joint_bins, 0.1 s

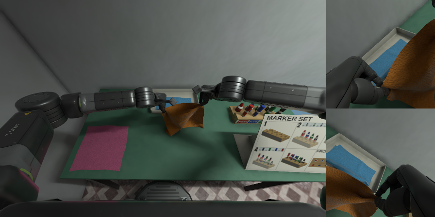R joints 88 54 -101 119 45 -64 79, 466 -186 211, 2 7 -100, 100 0 2, 0, tips 13 40 123, 16 53 124, 7 45 63, -10 43 56, -22 42 51. L joints 71 28 -91 103 38 -62 74, 474 -1 149, -2 -14 -99, -96 27 -1, 0, tips 18 -42 125, 16 -53 126, 6 -45 63, -10 -43 56, -22 -42 51. Torso joints 393. Base. Head 0 52. Camera 68 -1 678, 61 0 -79, 0 -100 0

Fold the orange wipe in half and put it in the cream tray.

130 128 128 129 127 127 130 0 128 128 128 128 128 128 128 128 128 128 128 128 128 128 128 129 129 129 132 126 123 132 0 128 128 128 128 128 128 128 128 128 128 128 128 128 128 128 129 128 128 128 128 128
